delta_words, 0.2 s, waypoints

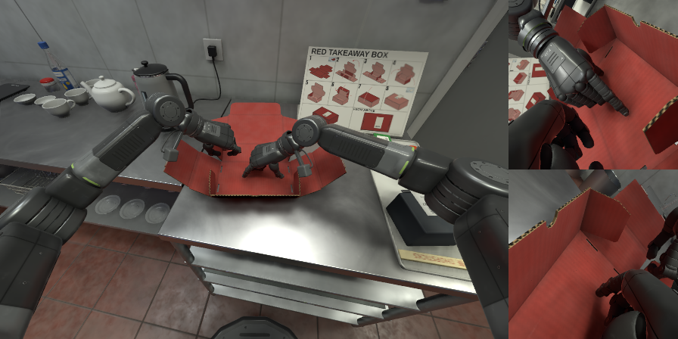R 23 464 411, -4 98 19, -100 -4 1, 76, tips 15 -17 119, 15 103 125, 6 44 74, -10 40 66, -21 39 60. L -93 405 446, 1 93 36, -100 0 1, 8, tips 18 -31 107, 18 -64 108, 6 -44 74, -10 -40 66, -21 -39 59. Base. Head 0 38. Camera 1276, 0 73 69, 100 0 0

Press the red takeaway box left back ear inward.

R right 5 down 19 near 1 tipnear 1 tipright 2 close 15t502501500i502488503m500500500r500500499l500500499 L left 9 up 30 away 16 tipnear 1 open 13t499509501i499491500m500500500r500500500l500500500
